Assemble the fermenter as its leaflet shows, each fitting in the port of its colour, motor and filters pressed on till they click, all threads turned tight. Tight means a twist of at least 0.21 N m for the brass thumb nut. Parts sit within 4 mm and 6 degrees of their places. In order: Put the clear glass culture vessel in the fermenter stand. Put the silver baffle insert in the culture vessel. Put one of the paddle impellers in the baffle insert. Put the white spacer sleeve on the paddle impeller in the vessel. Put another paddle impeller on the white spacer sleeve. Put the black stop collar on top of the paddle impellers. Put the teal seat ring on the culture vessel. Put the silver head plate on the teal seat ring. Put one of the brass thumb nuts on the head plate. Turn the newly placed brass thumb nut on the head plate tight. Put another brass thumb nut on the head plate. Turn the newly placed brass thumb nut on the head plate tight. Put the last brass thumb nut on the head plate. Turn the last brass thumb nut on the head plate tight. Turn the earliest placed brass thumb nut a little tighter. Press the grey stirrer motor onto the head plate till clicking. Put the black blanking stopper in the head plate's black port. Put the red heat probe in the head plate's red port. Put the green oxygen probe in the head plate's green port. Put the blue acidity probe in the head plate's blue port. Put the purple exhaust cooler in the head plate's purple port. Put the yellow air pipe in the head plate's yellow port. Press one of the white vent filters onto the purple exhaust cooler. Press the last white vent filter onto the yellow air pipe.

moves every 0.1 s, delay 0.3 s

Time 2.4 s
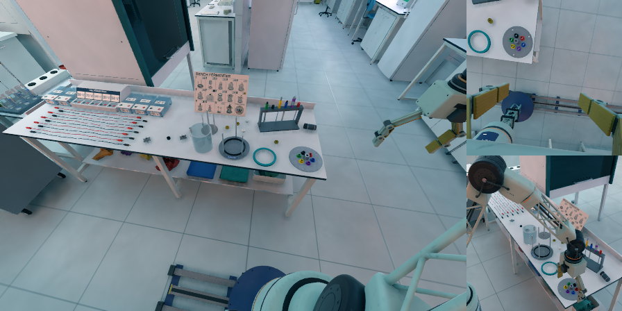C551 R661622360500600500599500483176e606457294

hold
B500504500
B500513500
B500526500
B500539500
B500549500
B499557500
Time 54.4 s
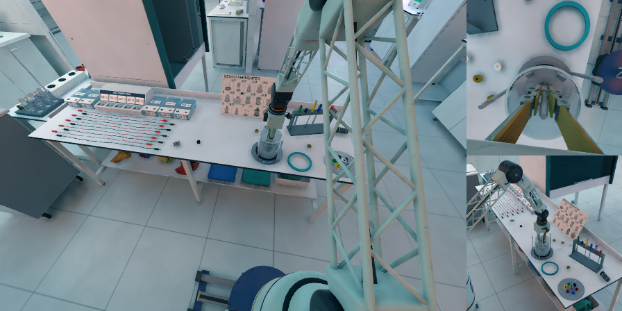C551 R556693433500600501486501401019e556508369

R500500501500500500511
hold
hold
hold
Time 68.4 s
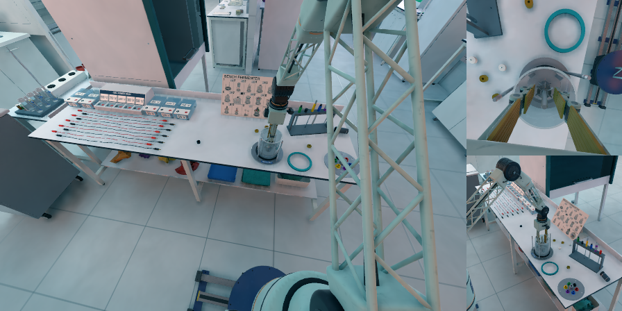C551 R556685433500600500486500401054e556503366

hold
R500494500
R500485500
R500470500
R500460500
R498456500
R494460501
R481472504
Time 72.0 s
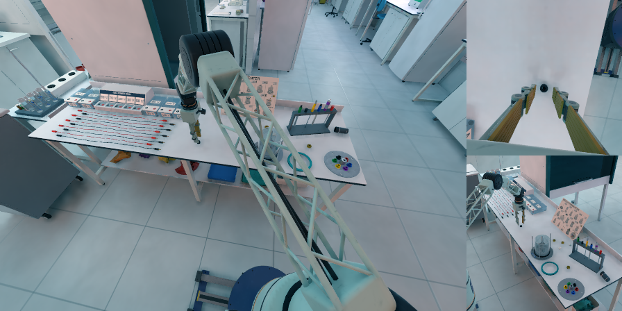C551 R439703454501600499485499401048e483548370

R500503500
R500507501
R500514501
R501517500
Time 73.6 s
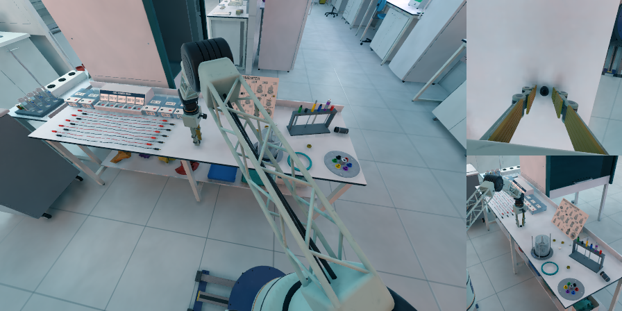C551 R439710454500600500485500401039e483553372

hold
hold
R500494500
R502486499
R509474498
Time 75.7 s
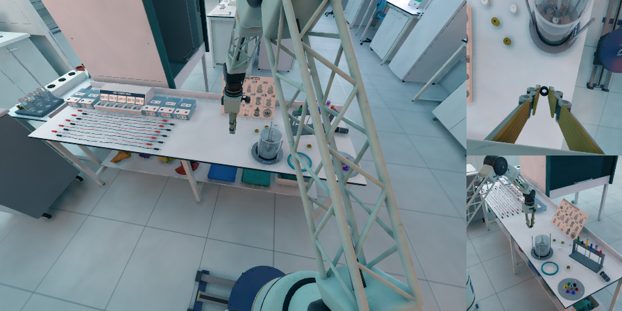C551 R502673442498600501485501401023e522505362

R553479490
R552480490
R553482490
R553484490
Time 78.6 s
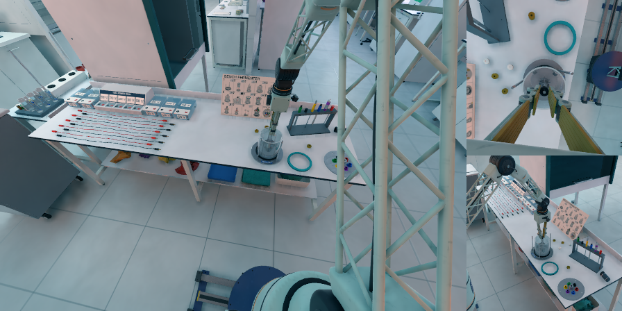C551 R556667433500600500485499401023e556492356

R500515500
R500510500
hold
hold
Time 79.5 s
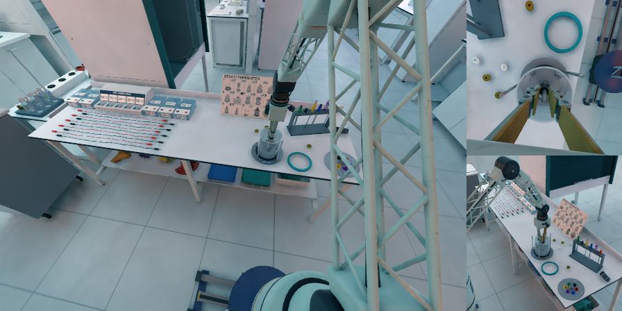C551 R556681433500600500485500401023e556501363

hold
hold
hold
R500494500
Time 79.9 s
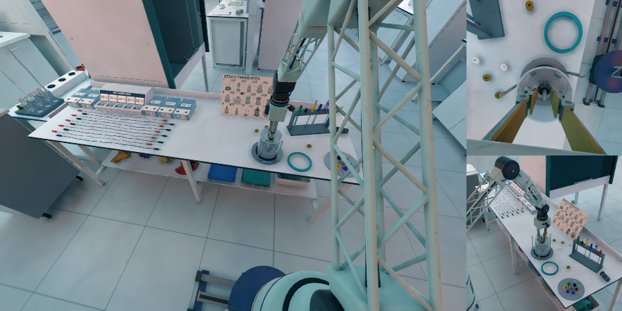C551 R556681433500600500485500401034e556501363

R500486500
R500472500
R500461500
R500452499
R502452499499499500512
R508463497499496500500
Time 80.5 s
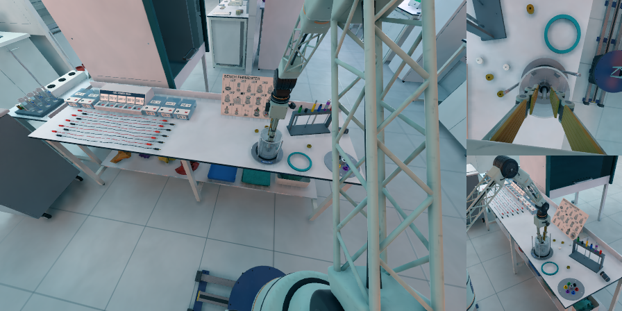C551 R556675433500600500485500401034e556497360

R516477494499492500532
R526494489499488500500
R533507486499484500531
R537518484499482500500
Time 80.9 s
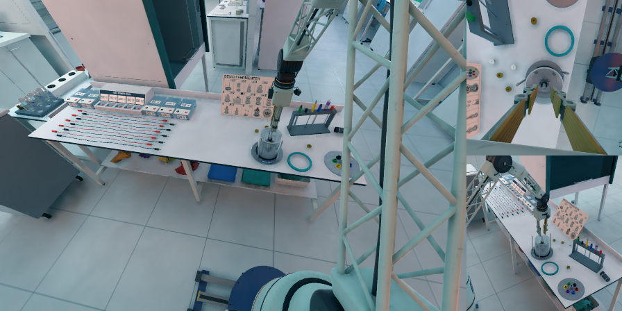C551 R557656432500600501488501401045e557486351

R538523484499481500536
R538527484500481500500
R539530485500482499535
R538533483500482499500
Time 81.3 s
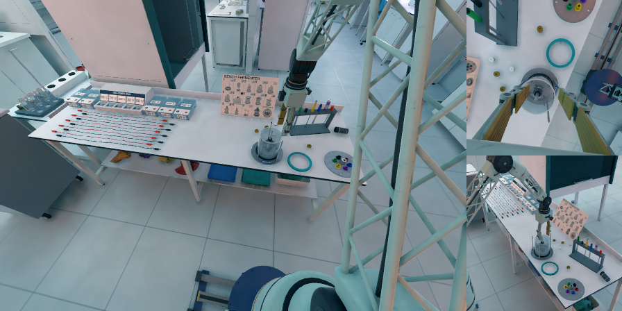C551 R570657427499600500509500400088e565484349

R537536484500482499531
R536539485500483499500
R533542486500484498522
R529545488500486498500
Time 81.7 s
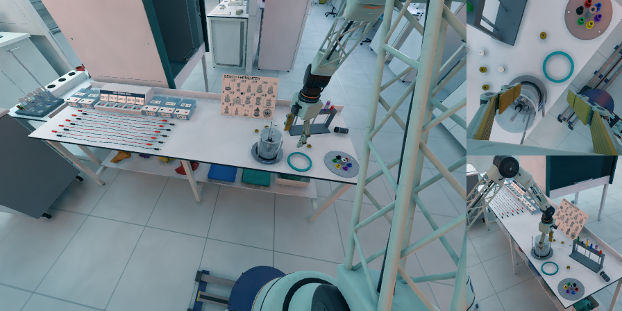C551 R586670421499600500536500407133e576490352

R524547490500489499510
R517547493501493499500
R510544496501496498500
R504532498501498498500
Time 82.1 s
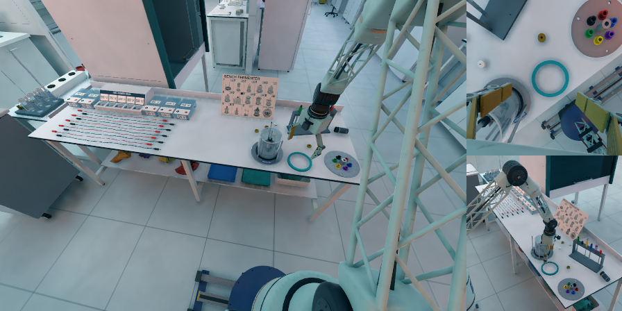C551 R600687415499600499557500418165e587500359

R501520500
R500509499
hold
hold
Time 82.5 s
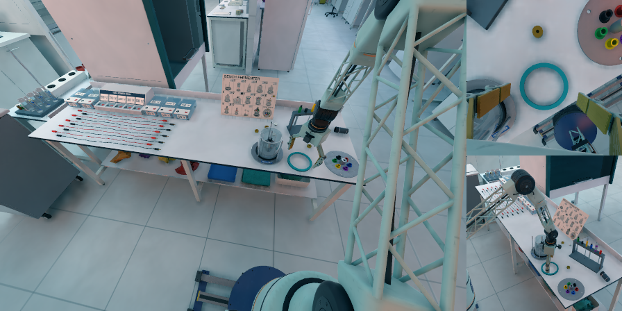C551 R605705413499600499564500423170e593512366

hold
hold
R500503501
R501506502
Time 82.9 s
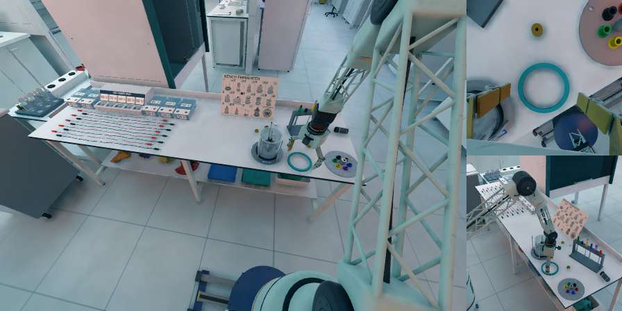C551 R605707413500600500564500423170e593514368

R501512503
R501516503
R500515502
R500510501
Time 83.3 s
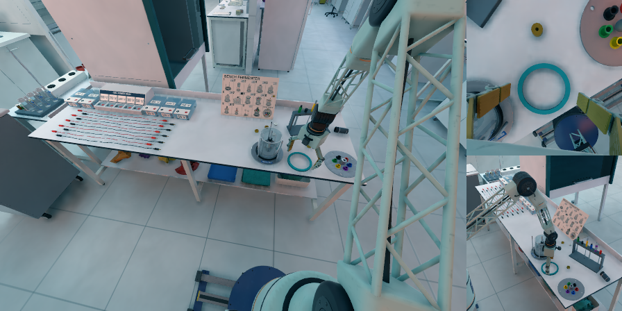C551 R605709413500600500563500423170e593515368

hold
hold
hold
R500500499
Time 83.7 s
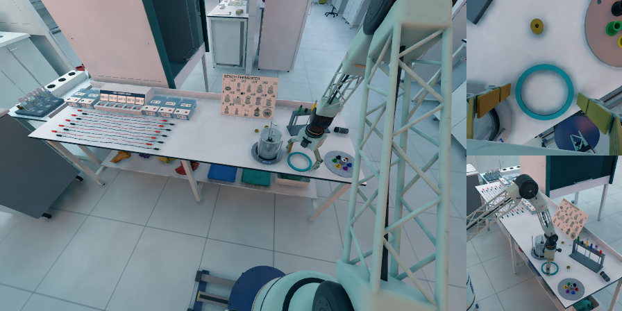C551 R605714414500600500563500423170e594520371

hold
hold
R500500500500500500462
hold
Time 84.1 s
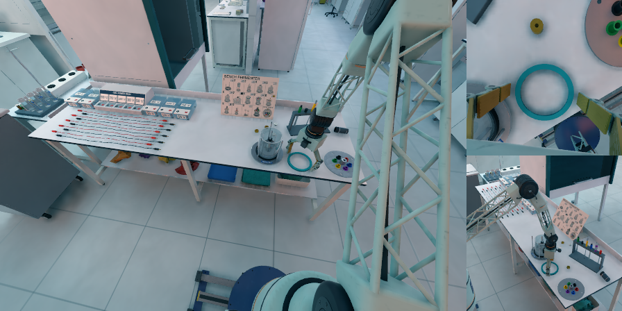C551 R605714414500600500563500423170e594520371

hold
hold
hold
hold
hold
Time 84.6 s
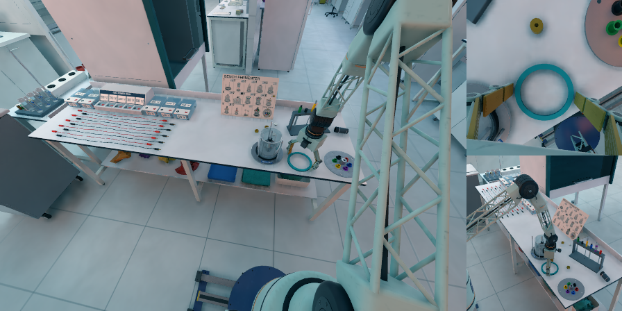C551 R605714414500600500563500423153e594520371

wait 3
R500495500
R500487501
R500474501
R499462501
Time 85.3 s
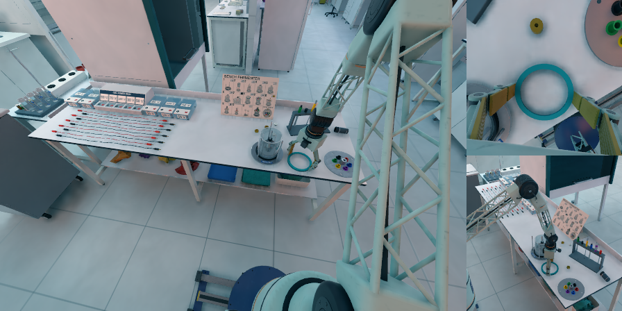C551 R605714414500600500563500423148e594520371

R498453501499499500500
R496449501499498500500
R493448502499498501500
R490447504499497501500
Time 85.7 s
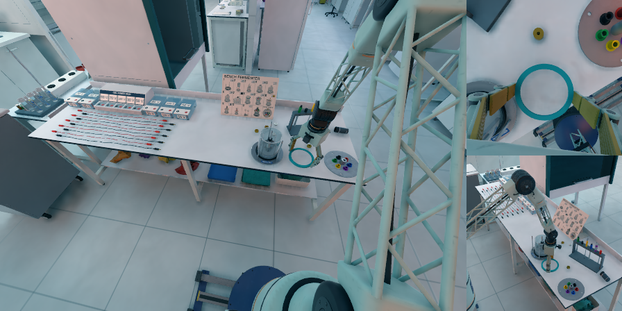C551 R605702414500600501564500423148e592512367

R486448506498496501500
R482451508498494500500
R475455510499492500500
R468460513499490500500
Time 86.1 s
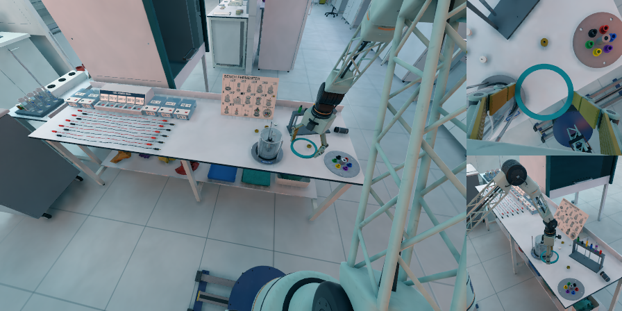C551 R602680415500600501567501425148e587496356

R461470516499488501500
R455480518499486501500
R451489519499485501500
R450494520500485501500
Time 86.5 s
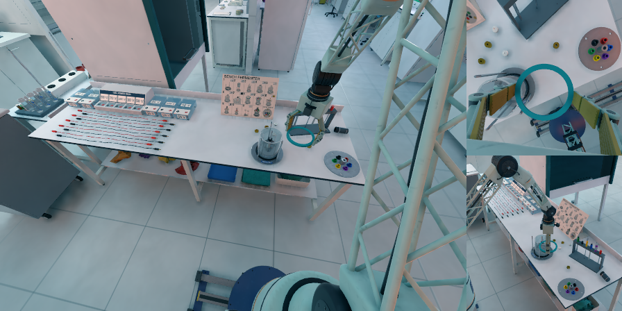C551 R591662420501600501575500434148e578485348

R451500520500485501500
R453504519501486502500
R462510515501489502500
R475516510501492502500
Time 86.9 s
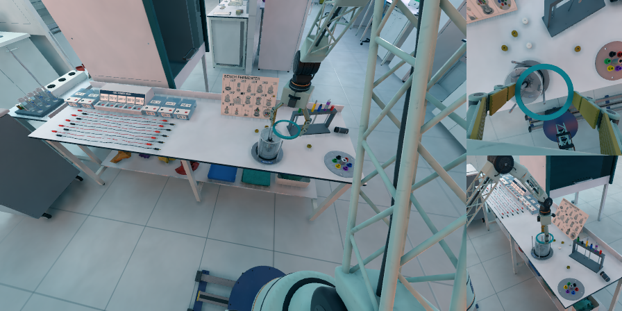C551 R571657427501600499588498452148e566484349

R488525505
R496530502501499501500
R500526500
R501518499
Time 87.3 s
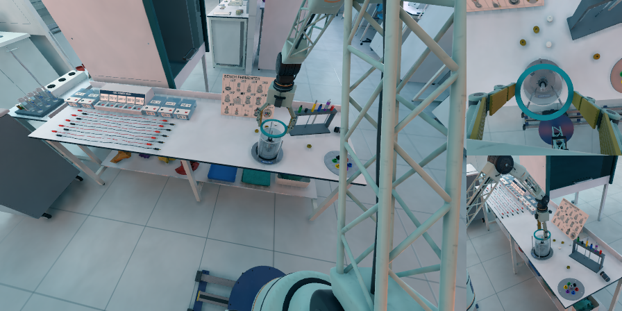C551 R556662433501600499594499465148e556489354

R501507499
hold
hold
R500500500
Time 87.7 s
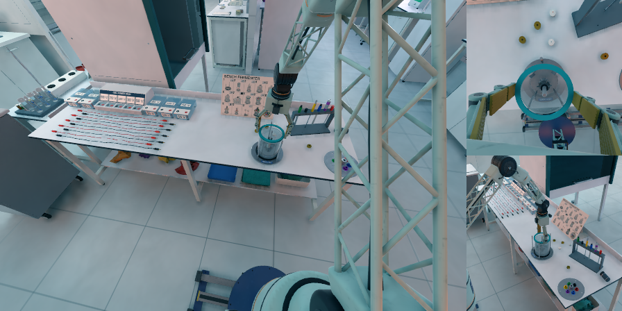C551 R556672433500600500594500465148e556495359

hold
R500502500
R500503499500499500500
R500505499
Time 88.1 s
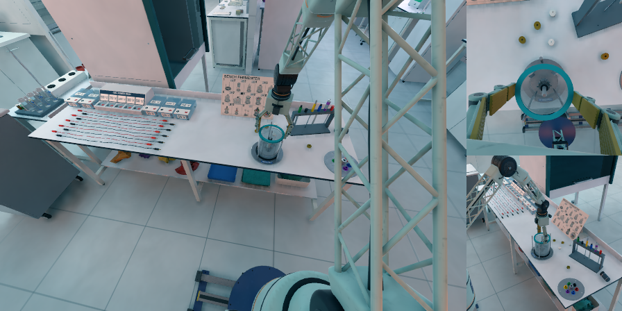C551 R556672433500600500594500465148e556495359

R500506500
R500506500
R500505500
R500503500
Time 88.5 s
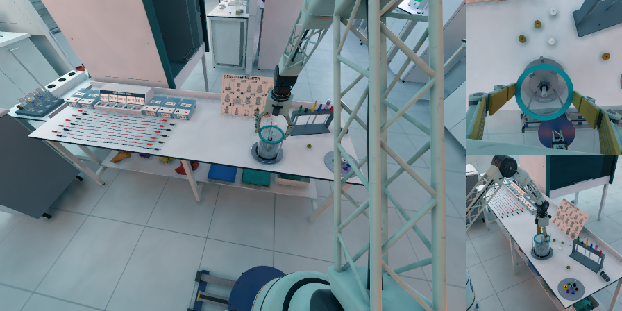C551 R556673432500600500594500466148e556496360

hold
hold
R500502500500500500514
hold
hold
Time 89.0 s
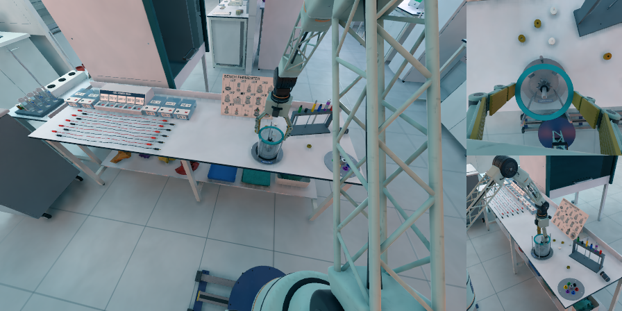C551 R556675432500600500594500466148e556497360

hold
hold
hold
hold
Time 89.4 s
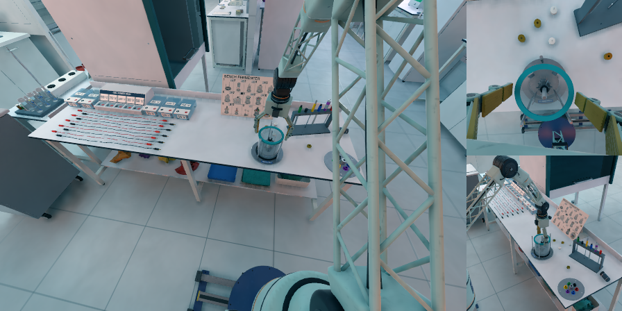C551 R556676432500600500594500466162e556497361

R500493500
R501486500
R504474499
R509468498500500500496
R523470495
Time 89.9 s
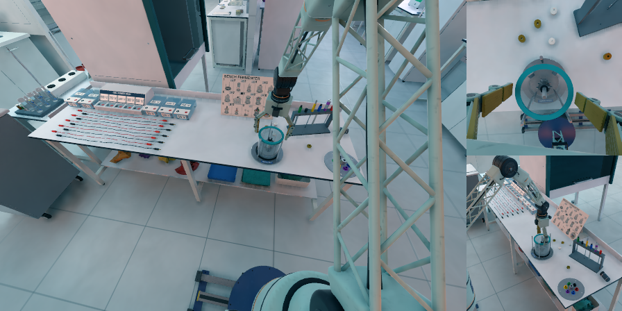C551 R556674432500600500594500466162e556497360

R537477492500500500493
R548488490
R553496489499500500496
R554504489
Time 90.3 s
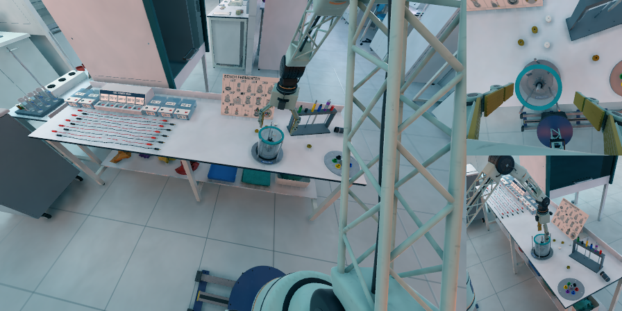C551 R563662431500600501594500466156e559489354

R554508489499500500497
R554509488
R554511489500501499496
R553514489
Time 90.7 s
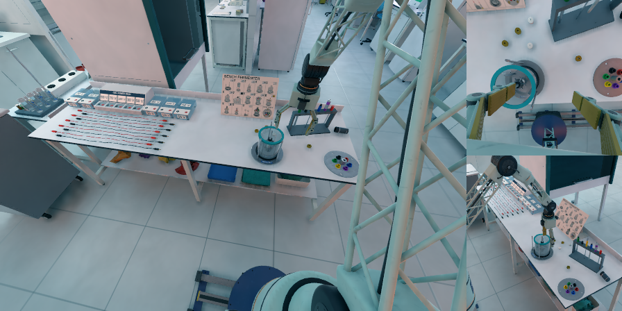C551 R584661427499600500594501466149e572487350

R552515489500500498497
R552515489
R552516489500500498497
R551517489
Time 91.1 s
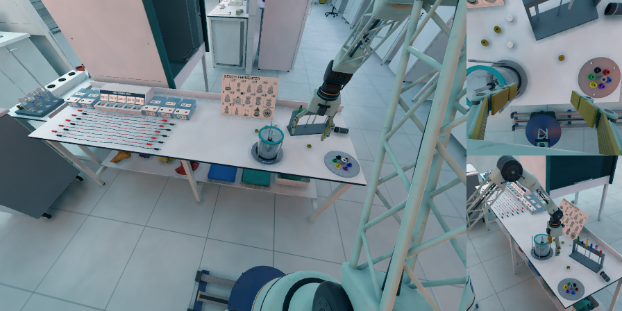C551 R607666422498600500594502466142e586489350

R551517489500500498497
R551517489
R551518489500501499496
R551519490
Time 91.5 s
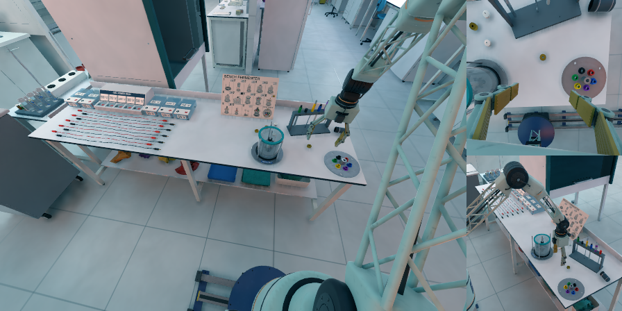C551 R628672418498600500594502466136e601494350

R551521490500500498497
R550523490
R548525490
R541527491
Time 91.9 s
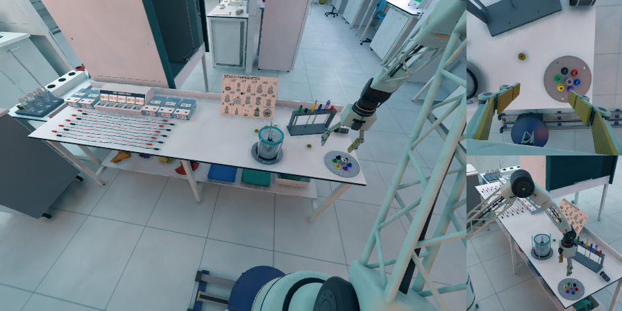C551 R649680414498600500594502466129e615501350

R533528493
R519524497
R508517499
R500508500
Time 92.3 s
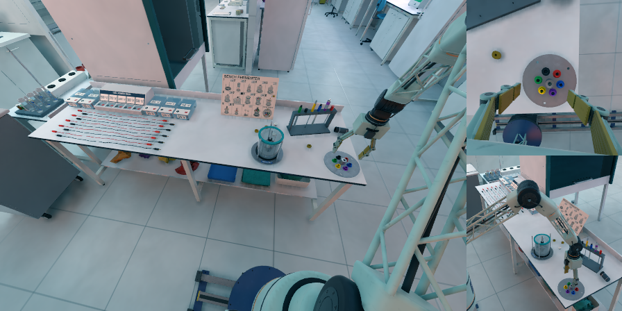C551 R668691410498600499594502466128e629511350

hold
R500500500
hold
hold
